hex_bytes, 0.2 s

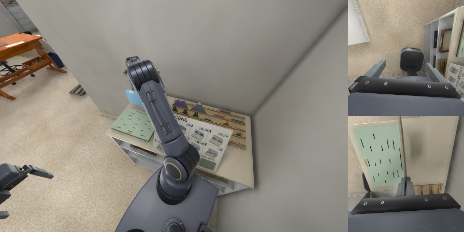R -222 548 628, 0 100 0, 34 -1 94, 2. L -459 436 35, 0 100 0, 53 0 85, 110. Base. Head -58 52. Camera 1589, 0 79 62, 100 0 0

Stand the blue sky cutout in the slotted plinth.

8EE72D8A9800800800FF1800800800800800800000800800800800800
